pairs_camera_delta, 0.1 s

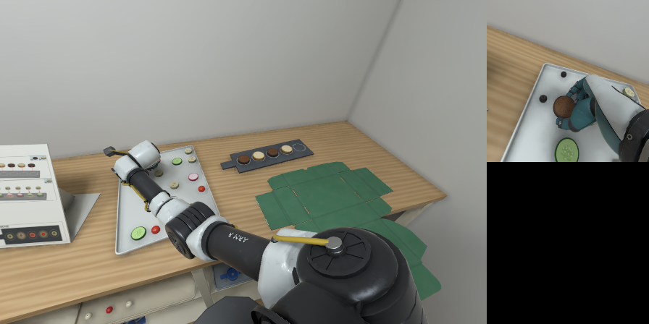R -416 49 775, -38 74 56, -21 -66 72, 33, tips 15 12 125, 15 77 126, 6 43 74, -9 40 66, -21 39 59. Base. Head -46 40. Camera 586, 3 -74 -67

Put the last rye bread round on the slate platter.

position x=+0 y=+2 z=+0 rotation rx=-0.1 ry=+0.0 rz=-0.1 grip=-16 thumb thumb_x=+0 thumb_y=+9 thumb_z=-1 index index_x=+1 index_y=-9 index_z=-1 middle middle_x=+0 middle_y=+0 middle_z=-3 ring ring_x=+0 ring_y=+0 ring_z=-3 little little_x=+1 little_y=+0 little_z=-3 | base forward=+0 left=+0 turn_left=+0.0
